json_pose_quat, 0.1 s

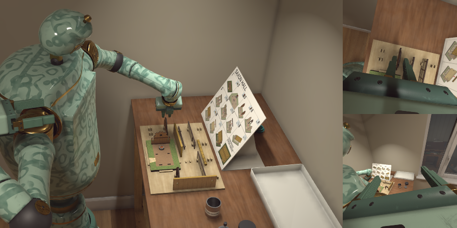R 108 -295 624, 84 53 -8, 53 -82 21, 110. L 340 477 111, -12 41 -91, 96 27 0, 18. Base. Camera 500 -1187 1276, -7 82 -57, 99 11 5
{"right": {"position": [0.108, -0.295, 0.624], "rotation": [0.119, -0.680, -0.275, -0.669], "gripper": 0.110}, "left": {"position": [0.340, 0.477, 0.111], "rotation": [0.174, -0.590, -0.777, -0.131], "gripper": 0.018}, "base": [0.000, 0.000, 0.000]}

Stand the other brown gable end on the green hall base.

{"left": {"position": [0.340, 0.477, 0.105], "rotation": [0.174, -0.591, -0.777, -0.131]}}
